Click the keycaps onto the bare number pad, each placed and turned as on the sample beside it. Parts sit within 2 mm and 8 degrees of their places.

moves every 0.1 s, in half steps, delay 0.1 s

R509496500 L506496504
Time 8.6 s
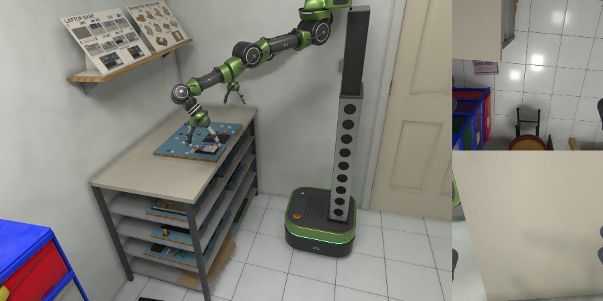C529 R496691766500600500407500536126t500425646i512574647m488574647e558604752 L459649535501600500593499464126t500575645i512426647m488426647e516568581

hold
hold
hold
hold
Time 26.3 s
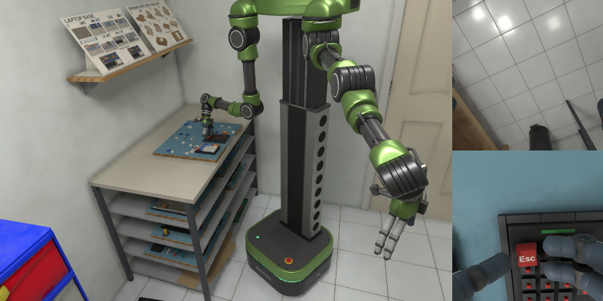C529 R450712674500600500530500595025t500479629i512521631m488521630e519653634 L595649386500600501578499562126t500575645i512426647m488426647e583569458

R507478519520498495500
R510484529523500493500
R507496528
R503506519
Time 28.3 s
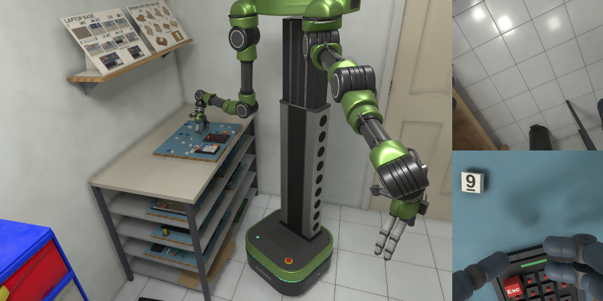C529 R439708685505600508550491586027t500477630i512521631m488521630e513653640 L595649386500600501578499562126t500575645i512426647m488426647e583569458

R383498566491560509500
R387500564491558509500
R400510555493552508500
R420520546495542507500
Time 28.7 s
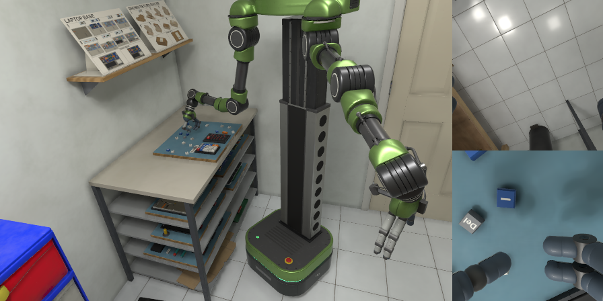C529 R421708696503600502575497566026t500478630i512521631m488521630e500651650 L595648387500600501578499562126t500575645i512426647m488426647e583569458

R450520529498528505500
R475512517
hold
hold
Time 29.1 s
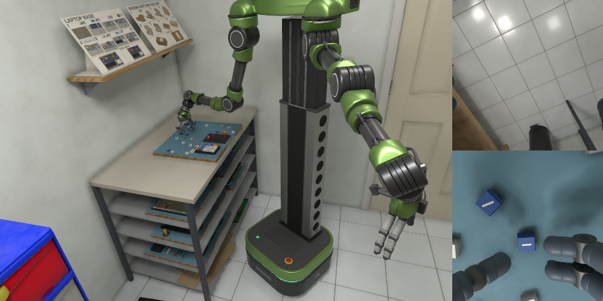C529 R412711700501600500585500553026t500478630i512521631m488521630e494649656 L595648387500600501578499562126t500575645i512426647m488426647e583569458

hold
hold
hold
R501514502
R501526502
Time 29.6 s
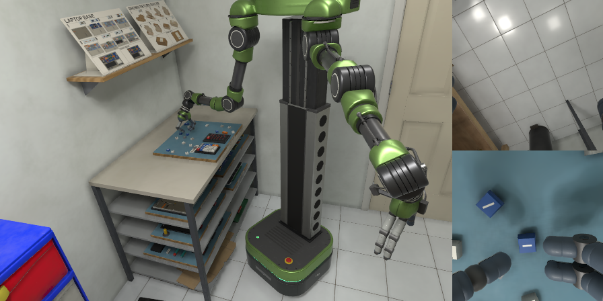C529 R412711700500600500585500553026t500478630i512521631m488521630e494649656 L595648387500600501578499562126t500575645i512426647m488426647e583569458

R503532501498498501500
R501530502t500504500i500495500m500496500
R501522502t500505500m500495500
R501516502t500505500i500495500
